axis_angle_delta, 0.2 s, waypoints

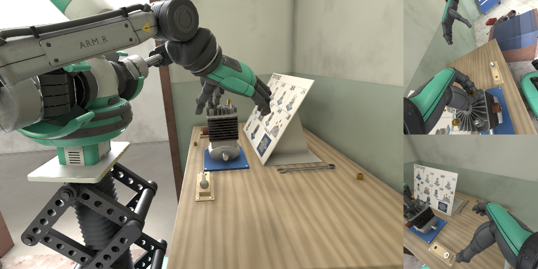R 419 -205 251, -8 57 -82, 99 15 1, 96, tips 15 -17 120, 21 111 121, 4 111 122, -13 112 119, -28 109 99. L 387 66 214, 1 1 -100, -31 95 0, 4, tips 16 -36 124, 24 -54 125, 5 -57 124, -10 -41 58, -22 -41 52. Base. Camera 374 -680 347, -4 95 -30, 100 1 -9

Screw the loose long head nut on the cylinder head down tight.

right position: 0.1 0.0 0.0; rotation: 0.31 0.90 0.29 0.1; thumb: 0.0 0.0 0.0; index: 0.0 0.1 -0.1; middle: 0.0 -0.1 0.1; little: 0.0 0.0 0.1
left position: 0.1 -0.1 -0.1; rotation: 0.01 0.02 -1.00 27.5; gripper: 0.0; thumb: -0.2 -1.1 -0.4; index: -0.1 0.4 -0.1; middle: 0.0 0.5 -0.2; ring: 0.0 -0.1 -0.2; little: 0.0 0.0 0.0
base: 0.0 0.0 0.0
